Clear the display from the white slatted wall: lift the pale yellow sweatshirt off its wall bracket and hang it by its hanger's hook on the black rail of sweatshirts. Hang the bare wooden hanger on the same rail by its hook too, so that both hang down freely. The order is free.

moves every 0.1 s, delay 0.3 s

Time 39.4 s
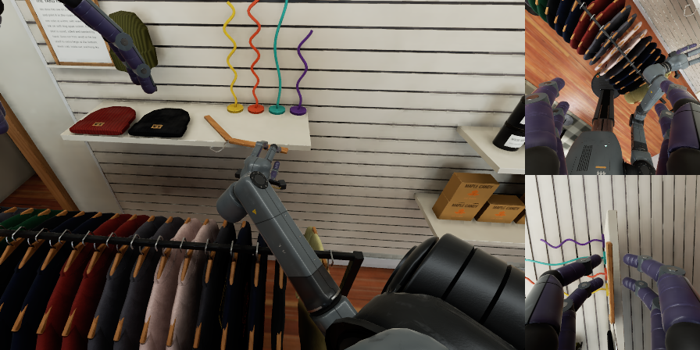C540 R505623424536514592495599487034t522474676i522527676m478526676r478474676e548641284 L437534334500600500576500565151t522588676i522412676m478412676r478588676e407488233

R505498508
hold
hold
R499500500
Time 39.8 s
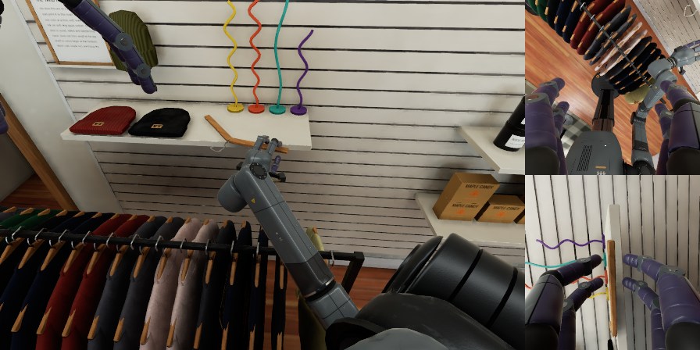C540 R508623431537514592495599487034t522474676i522527676m478526676r478474676e548641287 L437534334500600500576500565151t522588676i522412676m478412676r478588676e407488233

hold
hold
Rt500504500i500495500m500495500r500505500
hold
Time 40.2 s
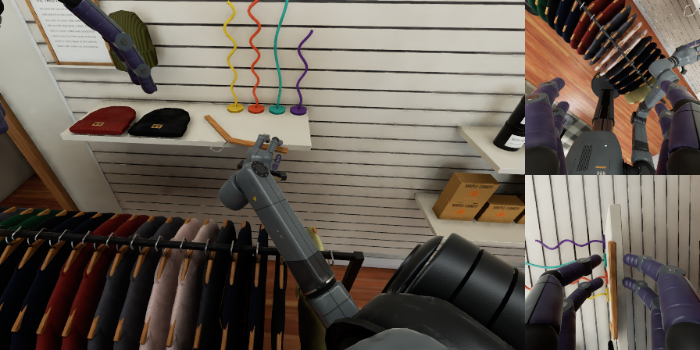C540 R508623431537514592495599487034t522474676i522527676m478526676r478474676e548641287 L437534334500600500576500565151t522588676i522412676m478412676r478588676e407488233

Rt500504500i500495500m500495500
Rt500504500i500495500m500495500r500505500
Rt500504500i500495500m500495500r500505500
Rt500504500i500495500m500495500r500505500
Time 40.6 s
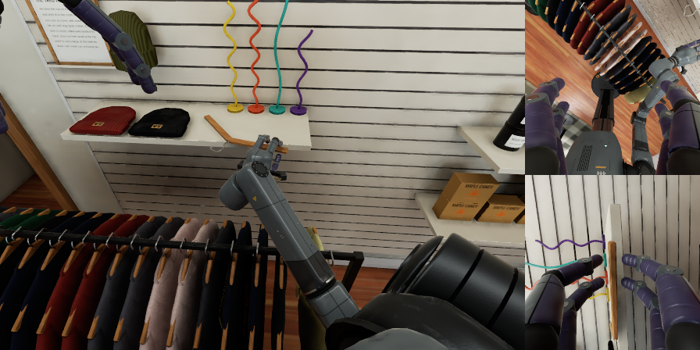C540 R508623431537514592495599487026t522477676i522523676m478522676r478478676e548641287 L437534334500600500576500565151t522588676i522412676m478412676r478588676e407488233

Rt500504500i500495500m500495500r500505500
Rt500504500i500495500m500495500r500505500
Rt500504500i500495500m500495500r500505500
Rt500504500i500495500m500495500r500505500
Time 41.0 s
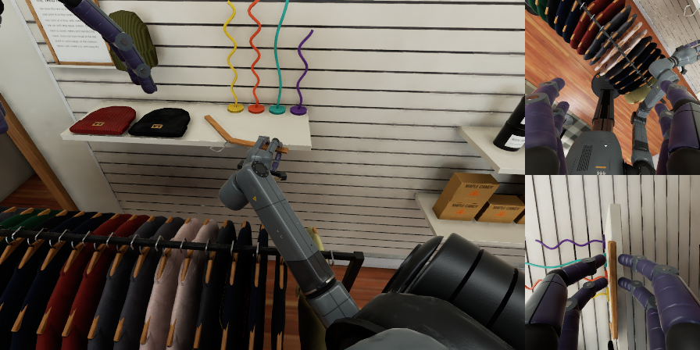C540 R508623431537514592495599487016t522482676i522517676m478517676r478483676e548641287 L437534334500600500576500565151t522588676i522412676m478412676r478588676e407488233

Rt500504501i500499500m500500499r500500499
Rt500503499i500493497m500492497r500507497
Rt500511494i500482491m500481491r500519491
Rt500517490i500471485m500470485r500528486
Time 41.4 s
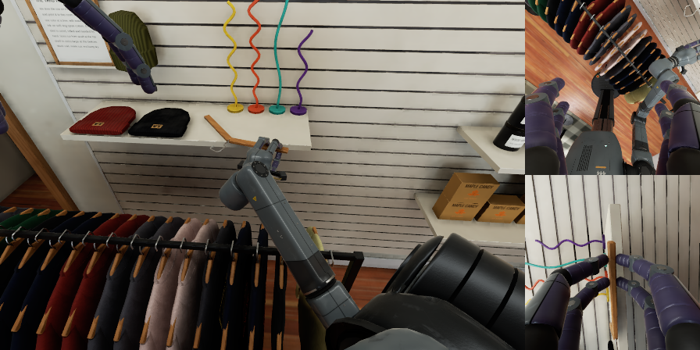C540 R508623431537514592495599487009t522486676i522514677m478514677r478486677e548641287 L437534334500600500576500565151t522588676i522412676m478412676r478588676e407488233

Rt500519490i500470484m500470484r500529485
Rt500518491i500471485
R500497499
R500491498
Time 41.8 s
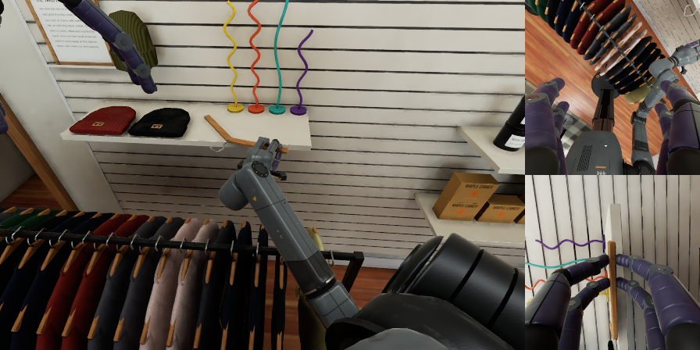C540 R508623431537514592495599487005t522488675i522512675m478512676r478488675e548641287 L437534334500600500576500565151t522588676i522412676m478412676r478588676e407488233

R500486496
R500482494
R499479490
R498478485
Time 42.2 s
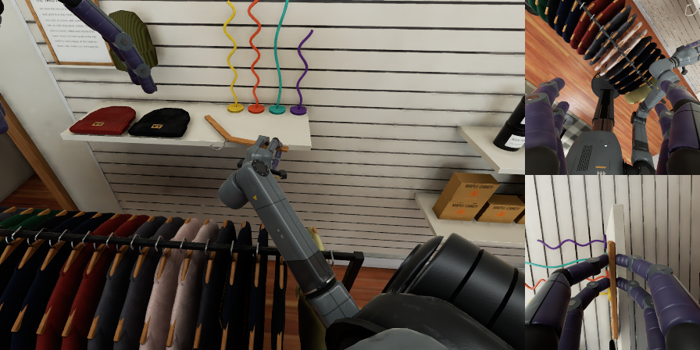C540 R508621431537514592495599487005t522488675i522512675m478512676r478488675e548641287 L437534334500600500576500565151t522588676i522412676m478412676r478588676e407488233

R498477483e503501497
R499476482
R499481487
R500492494
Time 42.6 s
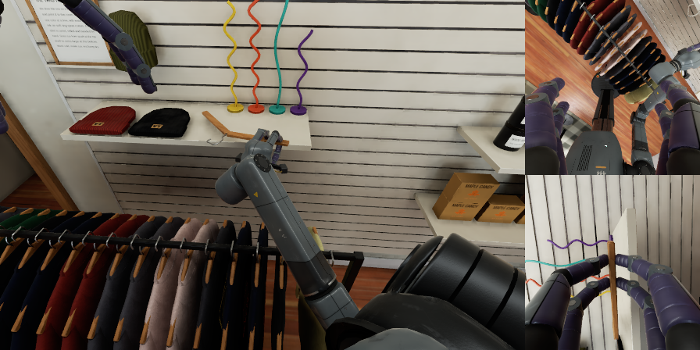C540 R507611425536514592495599487005t522487675i522511675m478512676r478488675e548641286 L437534334500600500576500565151t522588676i522412676m478412676r478588676e407488233

R500498499
hold
hold
R495474503493498501500
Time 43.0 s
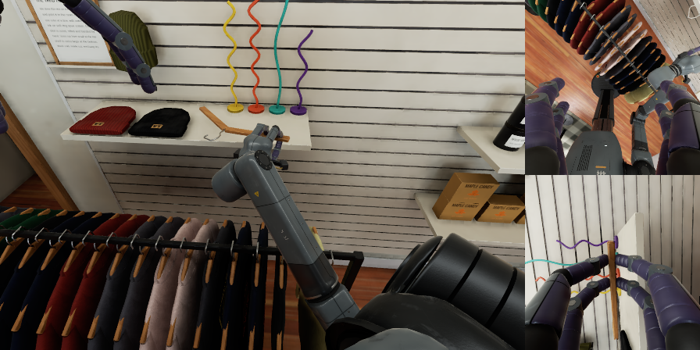C540 R507606421537514592495599487005t522487675i522511675m478512675r478488675e547641286 L437534334500600500576500565151t522588676i522412676m478412676r478588676e407488233

R489448506485496502500e471490545
R489440505481492501500e471483557
R492444504480487499500e470478555
R498450502480483497500e460478542
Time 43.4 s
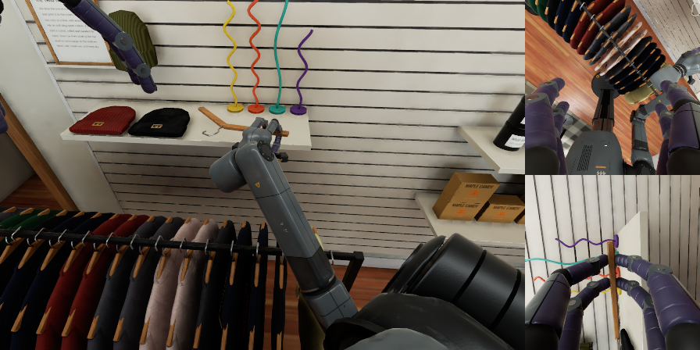C540 R504595423534524591494597476005t522487675i522511675m478512675r478488675e541639295 L437534334500600500576500565151t522588676i522412676m478412676r478588676e407488233

R504457500482481494500e450477529
R508469500485480490500e452479519
R512481501488480486500i500473486e460481513
R515492504490482483500e469483509
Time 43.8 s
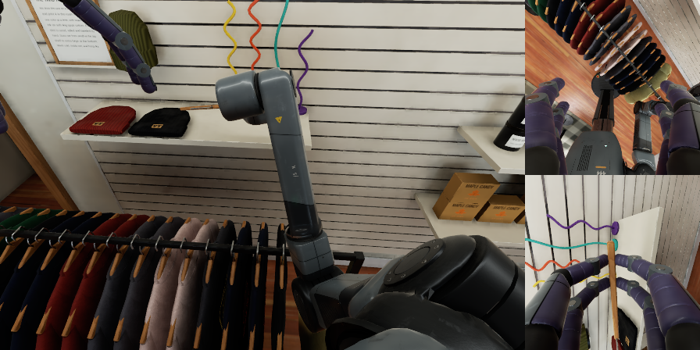C540 R503574423516550585509585449005t522487675i522511675m478512675r478488675e524630313 L437534333500600500576500565151t522588676i522412676m478412676r478588676e407488233

R517499507491483480500e475484507
R520504510491484479500e478485506
R522506511490485479500e481484508
R523508510490485479500e482484508
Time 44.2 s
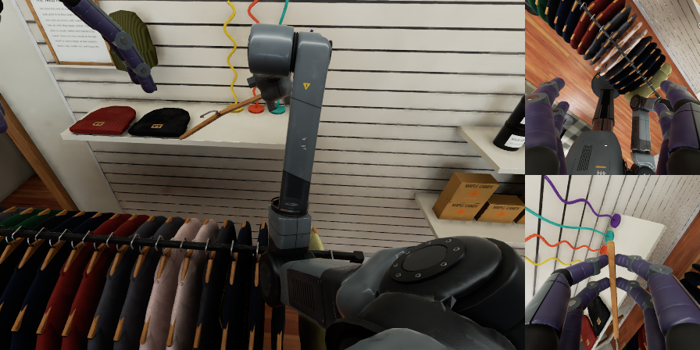C540 R508569425506561579540571442005t522487675i522511675m478512675r478488675e512623318 L437533334500600500576500565151t522588676i522412676m478412676r478588676e407488234

R524509509490484479500e483484507
R523510507488484480500e484483508
R522511504487484481500e484481508
R521513500486483483500e484480508
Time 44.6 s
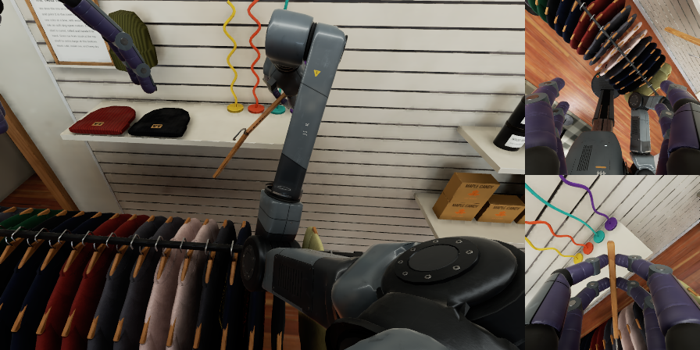C540 R519574429509571570576540449005t522487675i522511675m478512675r478488675e502615322 L437534334500600500576500565151t522588676i522412676m478412676r478588676e407488233

R520513497485482485500e484479508
R519514492483482488500e483477508
R517516488482481490500e482476506
R510527485486486493500e477484492
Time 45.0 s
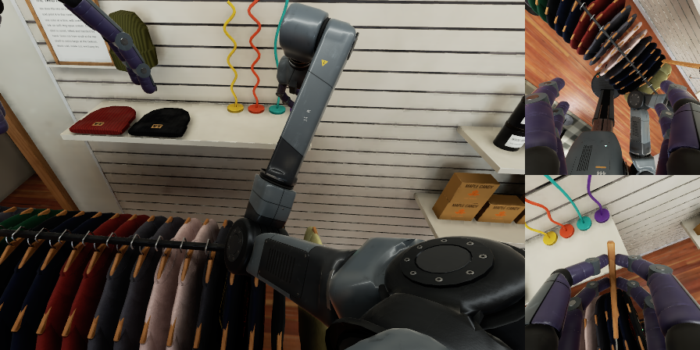C540 R529580430512582556594509467005t522487675i522511675m478512675r478488675e495607325 L437534334500600500576500565151t522588676i522412676m478412676r478588676e407488233

R503541483493494497500e479502476
R499549483496498499500e488517471
R499550485496500499500
R499547489495500500500
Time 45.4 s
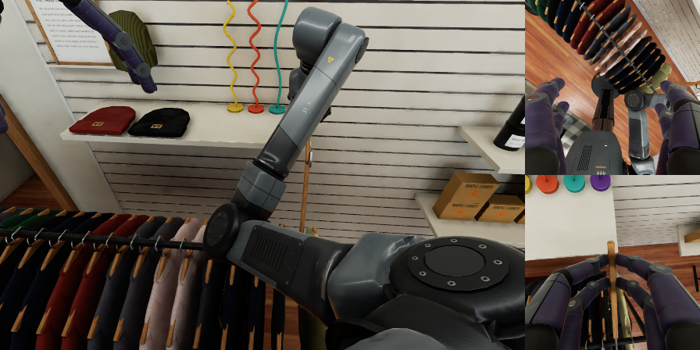C540 R533593423510590542599495487005t522487675i522511675m478512675r478488675e485601321 L437534333500600500576500565151t522588676i522412676m478412676r478588676e407488233

R500545494493500500500
R501543496491501500500
R500543496491500501500
R499542496492500501500
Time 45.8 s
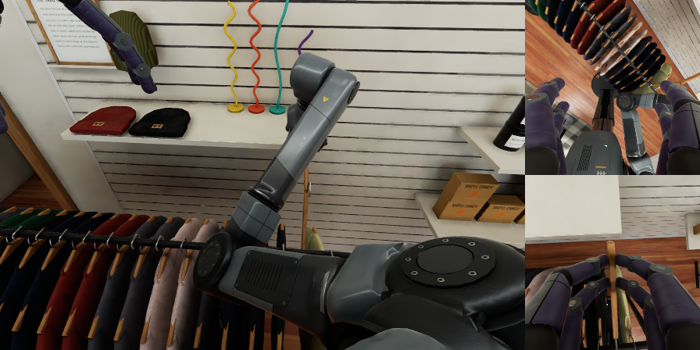C540 R533614418511593535599493488005t522487675i522511675m478512675r478488675e485609312 L437534334500600500576500565151t522588676i522412676m478412676r478588676e407488234

R499542495491500501500
R498538494491500501500
R499536492490500501500e502502500
R500534488489500501500e499499501
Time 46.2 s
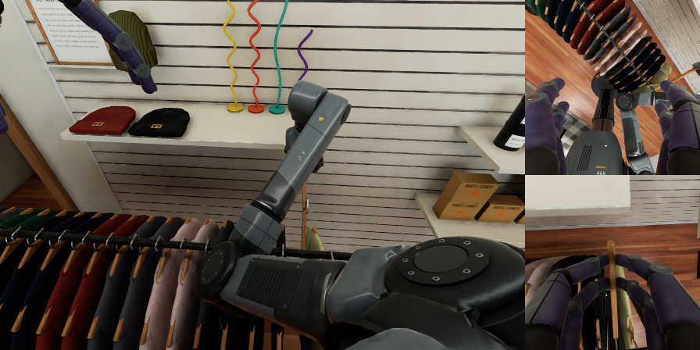C540 R533631416510596524599493488005t522487675i522511675m478512675r478488675e486612310 L437534334500600500576500565151t522588676i522412676m478412676r478588676e407488233

R499530486489500501500
R498528486489500500500
R499527485489500500500
R499527485489500501500
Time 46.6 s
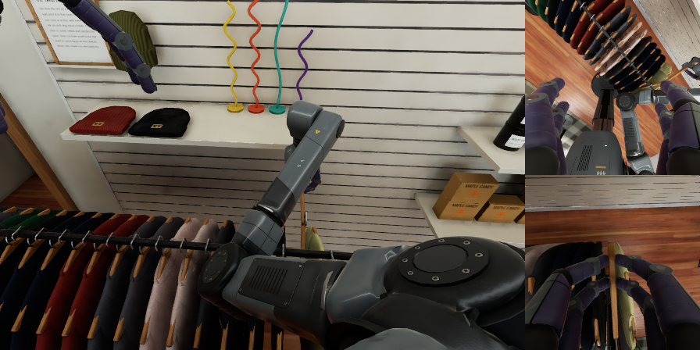C540 R532649411508599507599493490005t522487675i522511675m478512675r478488675e487613310 L437534334500600500576500565151t522588676i522412676m478412676r478588676e407488233

R499527485489500501500
R499527485488500501500
R499527485488500501500
R499519490492500501500t500519490i500474487
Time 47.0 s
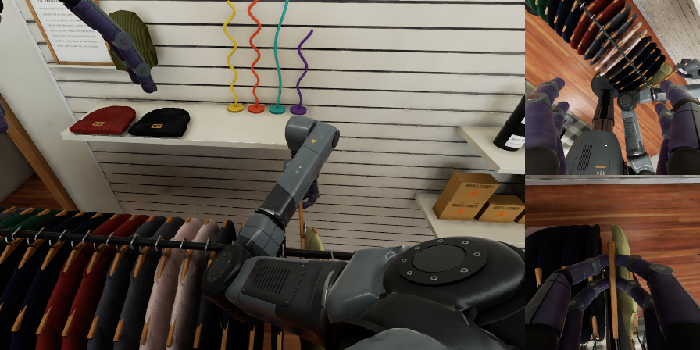C540 R532661404508599491599492491005t522487675i522511675m478512675r478488675e489614310 L437534334500600500576500565151t522588676i522412676m478412676r478588676e407488233

R499507496
hold
hold
hold
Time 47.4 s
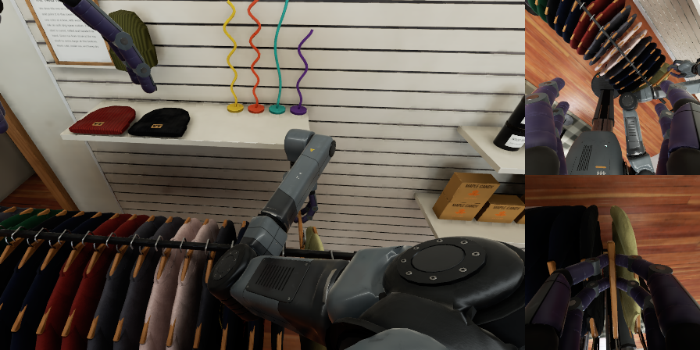C540 R531669399506598479599492492005t522487675i522511675m478512675r478488675e490615311 L437534333500600500576500565151t522588676i522412676m478412676r478588676e407488233

R500500500499500500500
R500499498
R500495492498501501500
R500494487497501501500
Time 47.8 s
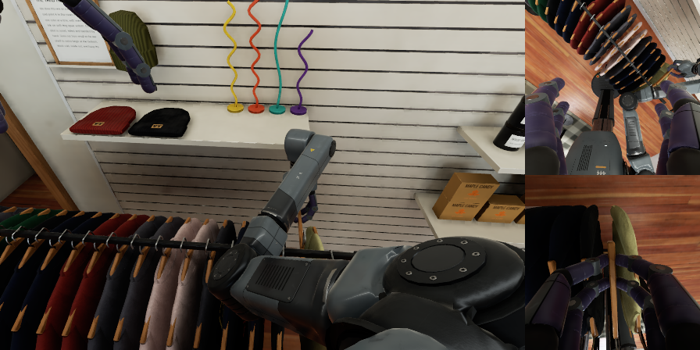C540 R531669399506598480599492492005t522487675i522511675m478512675r478488675e491615311 L437534334500600500576500565151t522588676i522412676m478412676r478588676e407488233

R499498484496501501500
R499503483496501501500
R499506484496500500500
R499509487496500500500
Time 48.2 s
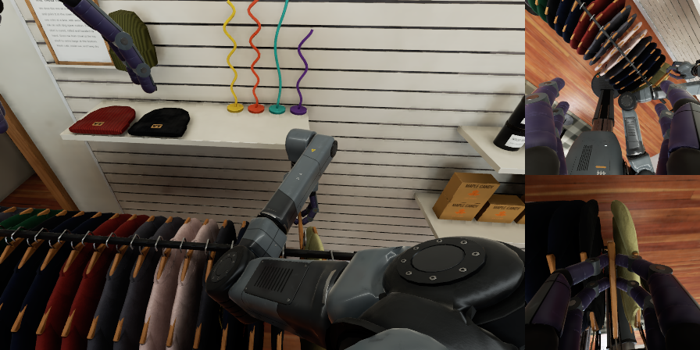C540 R531668395505597477599493491005t522487675i522511675m478512675r478488675e490615310 L437534334500600500576500565151t522588676i522412676m478412676r478588676e407488233

R499511492497500500500
R500512495497500500500
R500512496497500501500
R500511497
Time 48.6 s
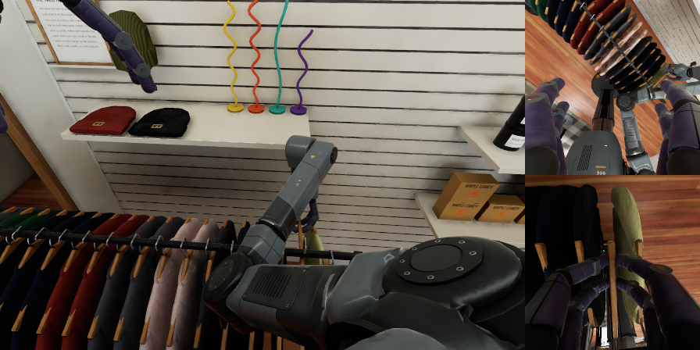C540 R531671389504596472599493491005t522487675i522511675m478512675r478488675e489616307 L437534334500600500576500565151t522588676i522412676m478412676r478588676e407488233

R500509498499500500500
R500507499
R500504499
hold
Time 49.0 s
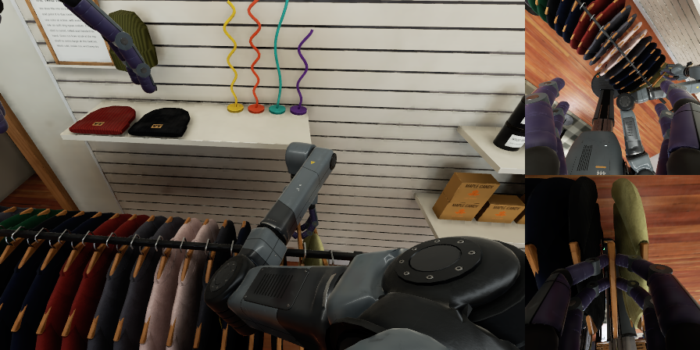C540 R530677387504595469599493491005t522487675i522511675m478512675r478488675e490617306 L437534334500600500576500565151t522588676i522412676m478412676r478588676e407488233

hold
Rt500517491i500476488m500474486r500526487
R500500500t500508497i500489496m500488495r500512495
Rt500499500i500500501m500500501r500499500
Rt500498500i500502500m500502500r500499500
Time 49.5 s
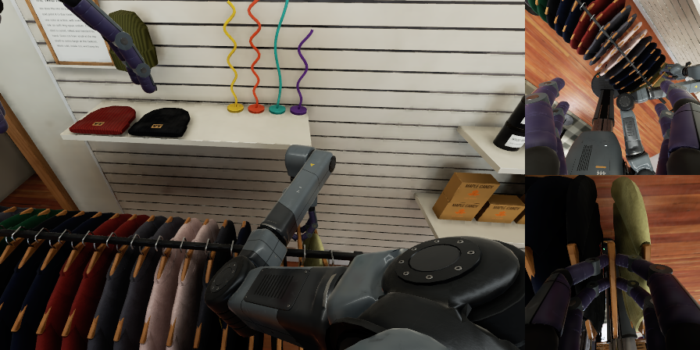C540 R530678387504595469599493491005t522487675i522511675m478512675r478488675e490618306 L437534334500600500576500565151t522588676i522412676m478412676r478588676e407488233

Rt500498500i500503500m500503500r500498500
Rt500497499i500503499m500504499r500497499
Rt500490500i500511500m500511500r500489500
Ri500511500m500510500
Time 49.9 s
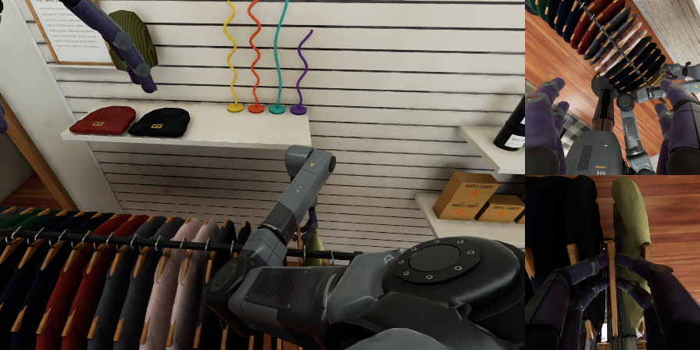C540 R530678387504595469599493491010t522485675i522514676m478515676r478485676e490618306 L437534334500600500576500565151t522588676i522412676m478412676r478588676e407488233

Rt500494501
hold
hold
R500494502
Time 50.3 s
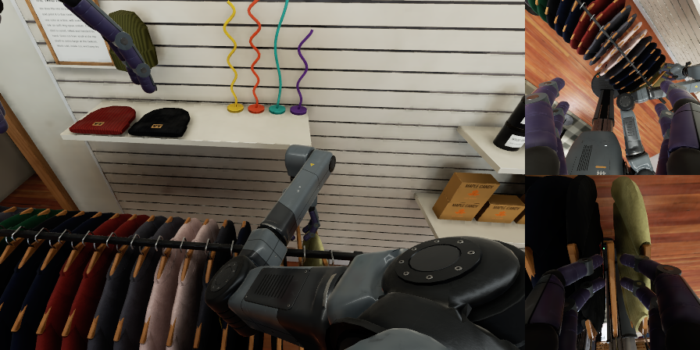C540 R530678387504595469599493491030t522475675i522524675m478524676r478476676e490618306 L437534334500600500576500565151t522588676i522412676m478412676r478588676e407488233

R499485504
R499480506t500499500
R499479506
R502476506e490484511
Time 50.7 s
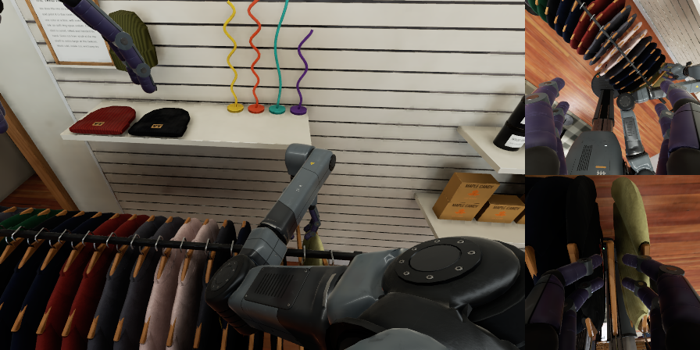C540 R530675388504595469599493491031t522475676i522525675m478525676r478475676e490617307 L437534334500600500576500565151t522588676i522412676m478412676r478588676e407488233

R506474505e483475514
R510471503e483472515
R515469500e485472515
R519467499e487471515
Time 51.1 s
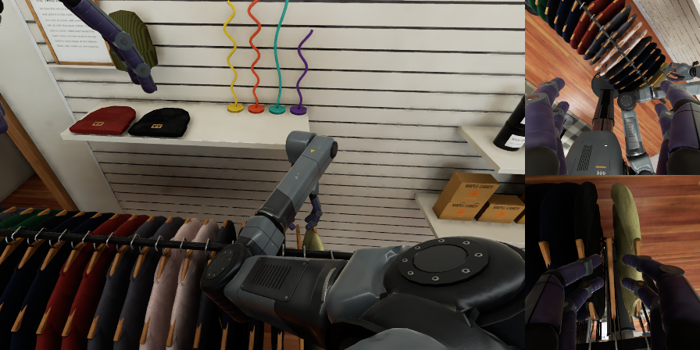C540 R531665391504595469599493491032t522474676i522525675m478525676r478475676e486610312 L437534334500600500576500565151t522588676i522412676m478412676r478588676e407488233

R520467499e489469516
R520467499e490466517
R519468499e491464517
R513477500e495476511
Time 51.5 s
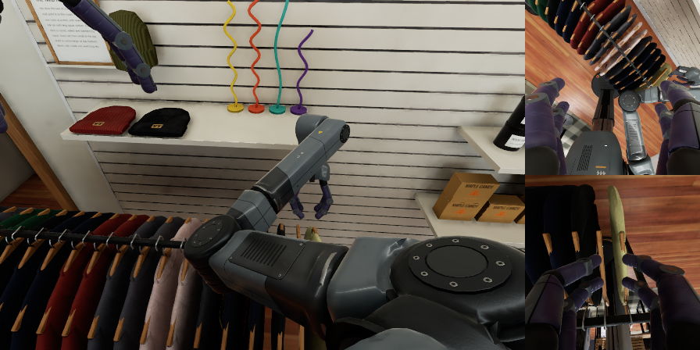C540 R539651391503595469599494491032t522474676i522525675m478525676r478475676e480597319 L437534334500600500576500565151t522588676i522412676m478412676r478588676e407488233

R505490500e498490504
hold
R500500500
hold
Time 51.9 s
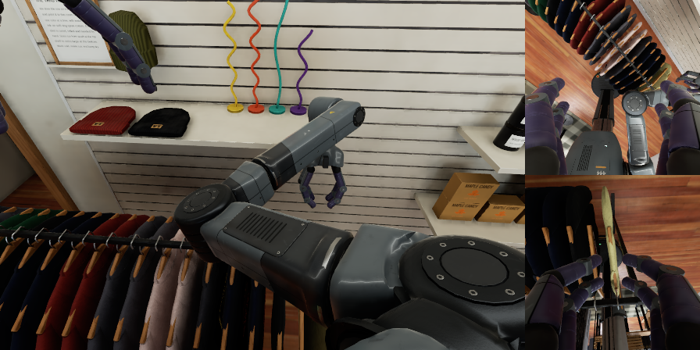C540 R545641390504595469599493491032t522474676i522525675m478525676r478475676e478587324 L437534334500600500576500565151t522588676i522412676m478412676r478588676e407488233

hold
hold
hold
hold
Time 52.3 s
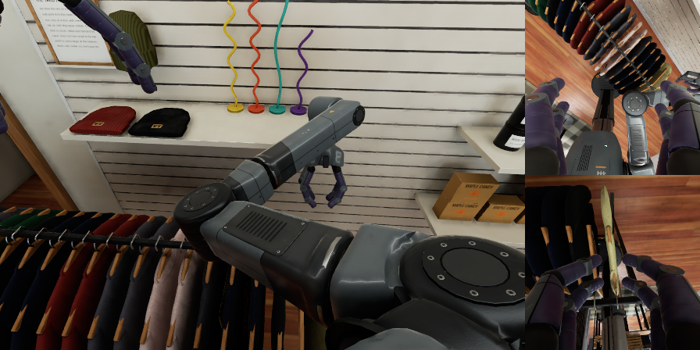C540 R545641390504595469599493491032t522474676i522525675m478525676r478475676e478587324 L437534334500600500576500565151t522588676i522412676m478412676r478588676e407488233

hold
hold
hold
hold
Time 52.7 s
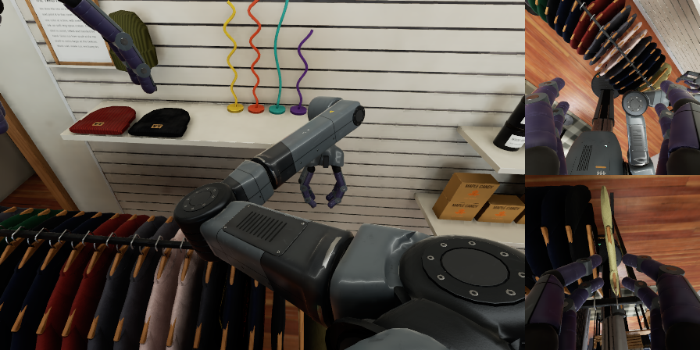C540 R545641390504595469599493491032t522474676i522525675m478525676r478475676e478587324 L437534334500600500576500565151t522588676i522412676m478412676r478588676e407488233

hold
hold
hold
hold
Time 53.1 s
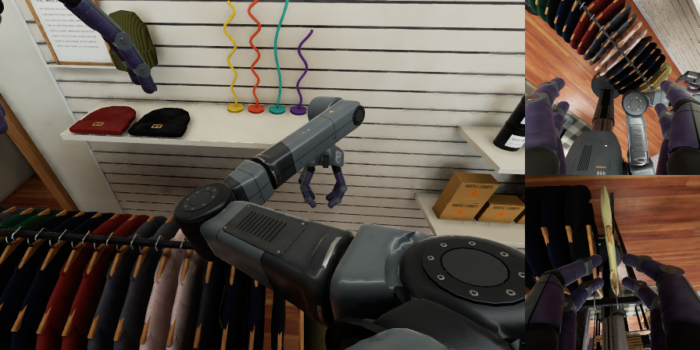C540 R545641390504595469599493491032t522474676i522525675m478525676r478475676e478587324 L437534334500600500576500565151t522588676i522412676m478412676r478588676e407488233

done
